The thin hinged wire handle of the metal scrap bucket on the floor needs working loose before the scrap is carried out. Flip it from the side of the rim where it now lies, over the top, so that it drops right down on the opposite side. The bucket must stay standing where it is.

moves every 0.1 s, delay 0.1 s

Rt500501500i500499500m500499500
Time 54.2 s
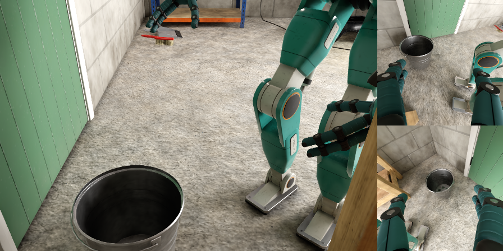C532 R488560477467560427417517553126t500425646i512574647m488574647e523465561 L564584379432553552556490583126t500575645i512426647m488426647e645521403

R496500493502498501500t500509500i500491500m500491500
R490501481505496503500t500512500i500488500m500488500
R483501468507493505500t500511500i500489500m500489500e540546490
R478502460509491506500t500508499i500490499m500490499e535558478
R474503457511490507500t500507500i500489500m500489500
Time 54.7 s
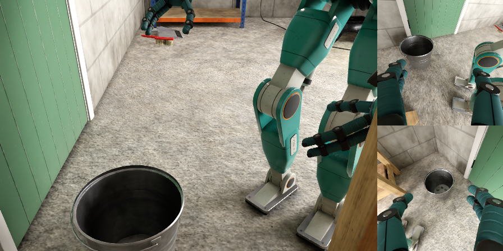C532 R481561464469565430411507545104t500438646i512560647m488560647e535482557 L564584379432552552556490583126t500575645i512426647m488426647e645522403

R474503456512490507500t500506500i500489500m500489500
R474502456511489506500t500506500i500488500m500488500
R475502456511488506500t500507500i500489500m500489500
R475503455511488506500t500508500i500489500m500489500
R474503455511488506500t500508500i500488500m500488500
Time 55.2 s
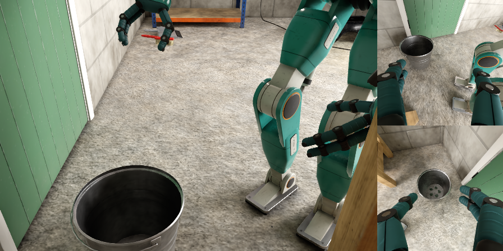C532 R467562440475575439404488525078t500448646i512543647m488543647e521501537 L564584379432553552556490583126t500575645i512426647m488426647e645522403

R474502455510488505500t500508500i500488500m500488500
R474502455510488505500t500509500i500488500m500488500
R475502455510487505500t500509500i500489500m500489500
R475502455509487504500t500510500i500495500m500495500
R475502455509487504500t500512500i500495500m500495500
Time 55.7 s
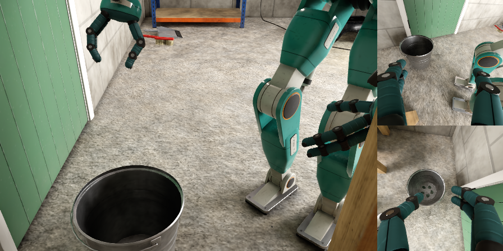C532 R454564418480583448403477501051t500460646i512528647m488528647e502505518 L564584379432553552556490583126t500575645i512426647m488426647e645522403

R474502455509486504500t500512500
R474501455509486504500t500504499i500495499m500495499
R475501454509486503500t500514496i500488497m500488497
R476502456508487503500t500505499i500497499m500497499
R477502459507488503500t500502501i500503501m500503501
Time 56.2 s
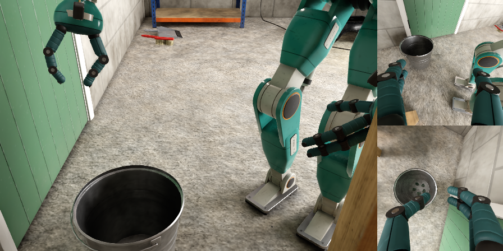C532 R440565393486590458408473472028t500475644i512520645m488520645e485501487 L564584379432553552556490583126t500575645i512426647m488426647e645522403

R481501466506489502500t500497502
R485501474505491501500
R490501485503495501500i500502500m500502500
hold
hold
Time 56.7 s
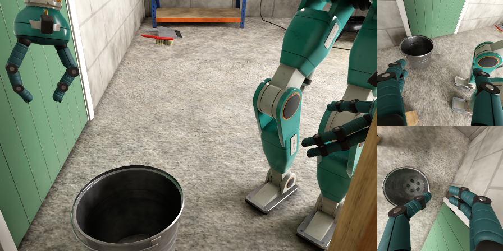C532 R432565379490593464415474455034t500474646i512525647m488525647e480492459 L564584379432553552556490583126t500575645i512426647m488426647e645522403

hold
hold
R500502500 L500502500
R501507501501500500500e500506500 L501505501e503504498
R502512501e500514501 L502509502e506508497
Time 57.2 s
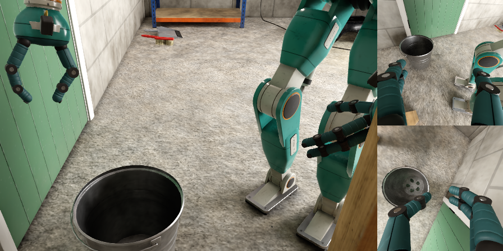C532 R432567380490593465414474455034t500474646i512525647m488525647e480493459 L564585379432553552556490583126t500575645i512426647m488426647e645522402

R501516501e499520503 L502514502501500499500e506513497
R500517500e499524504 L501517500e504517497
R500521501e499527503 L500520500e504519496
R500523500e500527501 L500523500e503519495
R500524500500500500500e500525499 L500524500e502519495
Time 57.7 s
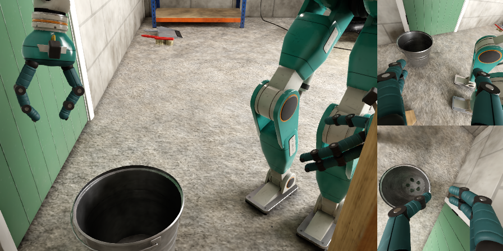C532 R433577380490593465414474455034t500474646i512525647m488525647e480504461 L565594380433553552555489582126t500575645i512426647m488426647e648529401

R500521499e500524500 L499522499e502519496
R500518499e499523502 L499519499e502519497
R499518500e499523502 L500518500e502518498
R499520500e499523501 L500519500e502518498
R500520500e499523501 L500521500e501518497
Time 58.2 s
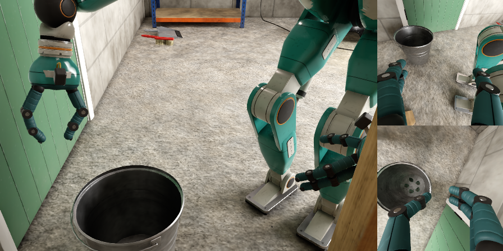C532 R433590380490593465414474455034t500474646i512525647m488525647e480519461 L564607380433553552556489582126t500575645i512426647m488426647e649541398

R500519500e499522501 L500520500e501518497
R499519500e500522501 L500520500e501518498
R499519499e499522501 L499519499e501518498
R500521499e500523501 L500521499e501519497
R500522500e500524500 L500522500e501519497
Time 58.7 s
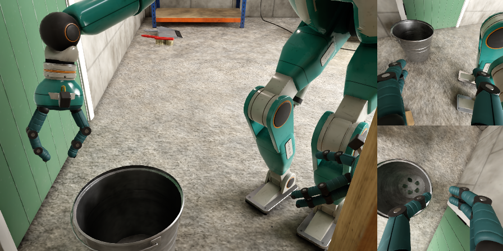C532 R433599380490593465414474455034t500474646i512525647m488525647e480529461 L564617380433553552555489582126t500575645i512426647m488426647e649549397

R500521500e500524501 L500521500e501518498
R500519500e499523502 L500519500e502518498
R500521500e499523502 L500521500e501518497
R500521500e499523501 L500521500e501518498
R500521499e499524501 L500521500e501519498
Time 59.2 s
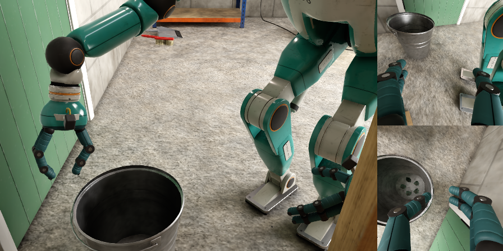C532 R433612380490593465414474455034t500474646i512525647m488525647e480544462 L564630380433553552555489582126t500575645i512426647m488426647e650561395

R500521500e499525502 L499520499e501519497
R500521500e499525502 L499521499e501519497
R500521500e498525502 L500521500e501519498
R500520500e498525502 L500520500e502519498
R500520500e498526502 L500520500e502519498
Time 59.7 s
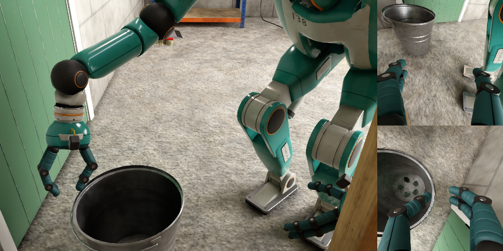C532 R433623380490593465414474455034t500474646i512525647m488525647e479555463 L564640380433553552555489582126t500575645i512426647m488426647e650570394

R499520500e498526502 L500520500e502519498
R499520500e498526502 L500520500e503519497
R499518499e498526503 L499519499e503519497
R500518499e498527503 L499519499e503519497
R500516499e498527503 L500517499e504519497
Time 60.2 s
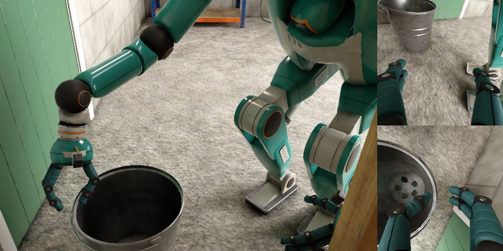C532 R432634380490593465414474455034t500474646i512525647m488525647e478572464 L564652379433553552555489583126t500575645i512426647m488426647e651583392

R500513500499500500500e497526504 L500514500499500501500e506518497
R499509500e498519503 L500510500e505512497
Re500510500 L499506500e503506496
L499502499
hold
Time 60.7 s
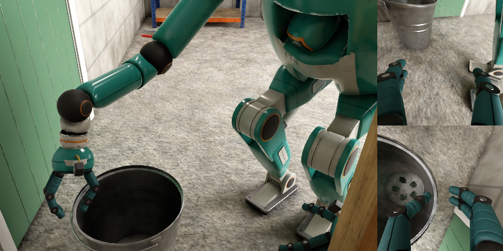C532 R432638380490593464414474456034t500474646i512525647m488525647e477581465 L564656379432553552556490583126t500575645i512426647m488426647e654588391

hold
hold
hold
hold
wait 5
R500509498500500501500
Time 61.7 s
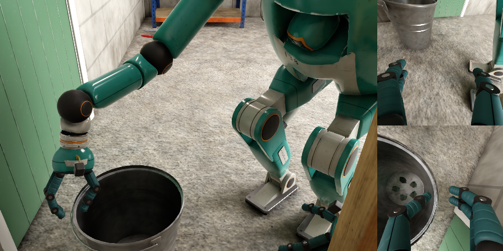C532 R432638380490593464414474456034t500474646i512525647m488525647e477581465 L564656379432553552556490583126t500575645i512426647m488426647e653588390

R499519497
R499528498
R500532500
R502533501
R503532502
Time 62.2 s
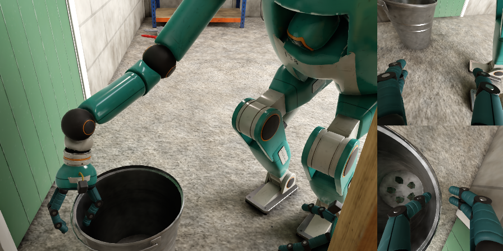C532 R432652379489593464415473456034t500474646i512525647m488525647e480582460 L564656379432553552556490583126t500575645i512426647m488426647e653588390

R504526503
R506519504
R506510505
R506503505
R504493502
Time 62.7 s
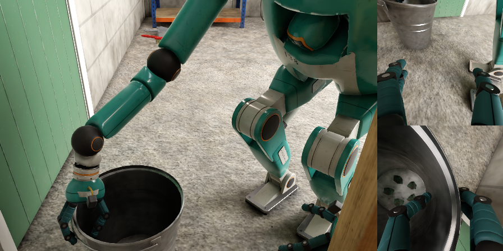C532 R435661381489593464415473456034t500474646i512525647m488525647e483584460 L564656379432553552556490583126t500575645i512426647m488426647e653588390

R502485501
R500480500
R500477500
R500477500
R500479500i500499500
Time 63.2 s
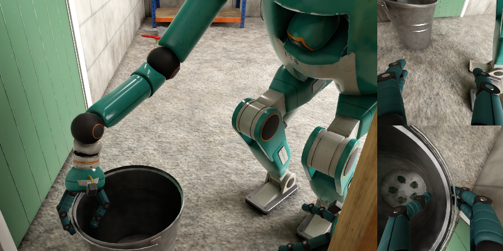C532 R435650381489593464415473456034t500474646i512526647m488525647e482584465 L564656379432553552556490583126t500575645i512426647m488426647e653588390

R502481501
R505482503
R507484504
R508486505
R506492504501500500500i500498499
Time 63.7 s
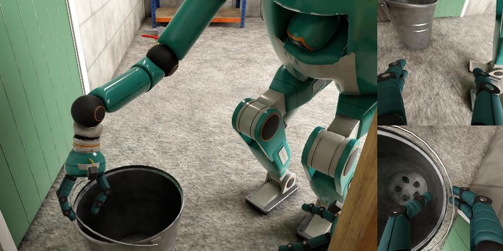C532 R438641383489593464415473456035t500474646i512526647m488525647e481584470 L564656379432553552556490583126t500575645i512426647m488426647e653588390

hold
Ri500497499
hold
R500498500t500505500i500499500m500496500
R501486501i500501500m500489500
R504475504501500501500t500505500m500490500
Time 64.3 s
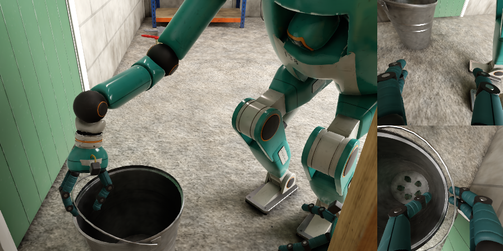C532 R439638383489593465415473455029t500477646i512525646m488522647e481584470 L564656379432553552556490583126t500575645i512426647m488426647e653588390

R513472509t500505500m500495500
R522474515501500501500t500505500m500497500
R530477519501500501500t500503499i500498500m500497499
R535481521502500501500t500511495i500490498m500489496e507502525
R538487523t500521489i500481494m500482492
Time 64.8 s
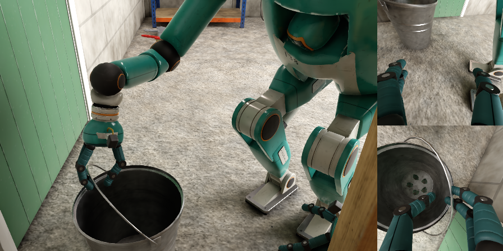C532 R450625390487593467415472455020t500483645i512526646m488515647e482584478 L564656379432553552556490583126t500575645i512426647m488426647e653588390

R539493524501500501500t500528484i500475491m500476489
R539500524501500501500t500521488i500480492m500483491
R539507524502500500500t500511496i500490497m500491496
R537514523502500500500t500483509i500508506m500512505
R533518521501500501500t500482509m500513506
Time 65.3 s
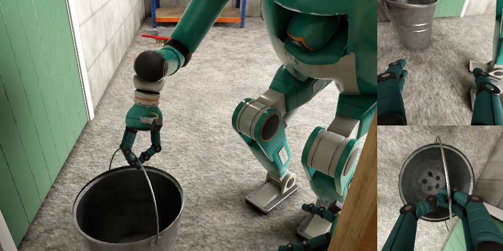C532 R473626405485594470416472454000t500500638i512508642m488504643e493587495 L564656379432553552556490583126t500575645i512426647m488426647e653588390

R529521517501500501500t500483507
R525523515502500501500m500506502
R520524513
R517523510501500501500t500500501
R513519508501500501500t500501500
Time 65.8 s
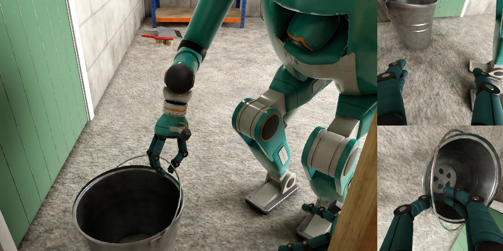C532 R486638413483594472416471454014t500483645i512514646m488515647e505589504 L564656379432553552556490583126t500575645i512426647m488426647e653588390

R510514506501500501500t500496500i500505500m500504500
R507508504501500501500t500487500i500514500m500513500
R504504502502500501500t500479500i500521500m500521500
Rt500478500i500523500m500522500
R500500500i500516500
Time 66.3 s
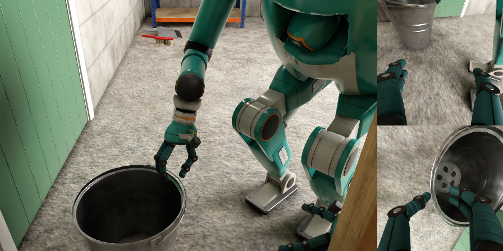C532 R489642415481595474417471453049t500466646i512532647m488532647e508589505 L564656379432553552556490583126t500575645i512426647m488426647e653588390

hold
hold
R498487502500500501500t500497500i500504500m500504500
R496473504501500502500t500489500i500512500m500512500
R490463510502500503500t500481500i500519500m500520500e485493505
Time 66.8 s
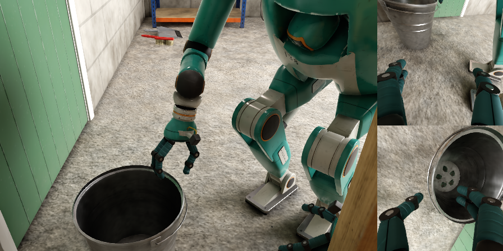C532 R488637416480595475417470453071t500455646i512544647m488543647e507589505 L564656379432553552556490583126t500575645i512426647m488426647e653588390

R483460517502500504500t500475500i500522500m500525500
R478464523502500504500t500478500i500523500m500521500
R477471524503500503500m500514499
R479479520502500503500t500493500i500509499m500508499
R484487516501500502500t500496499
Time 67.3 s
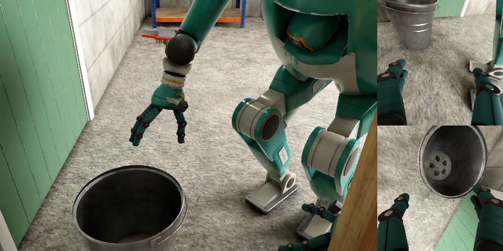C532 R477619427474594478419466452126t500427646i512573647m488572647e498581513 L564656379432553552556490583126t500575645i512426647m488426647e653588390

R491493509501500501500i500501500
hold
hold
hold
hold
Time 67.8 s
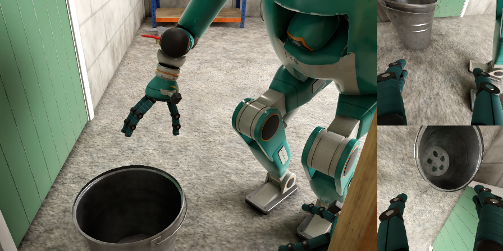C532 R475617429473594479419466451126t500424645i512574647m488574646e497580514 L564656379432553552556490583126t500575645i512426647m488426647e653588390

hold
hold
hold
hold
hold
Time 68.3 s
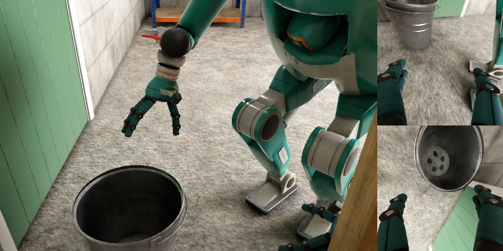C532 R475617429473594479419466451126t500424645i512574647m488574646e497580514 L564656379432553552556490583126t500575645i512426647m488426647e653588390

done
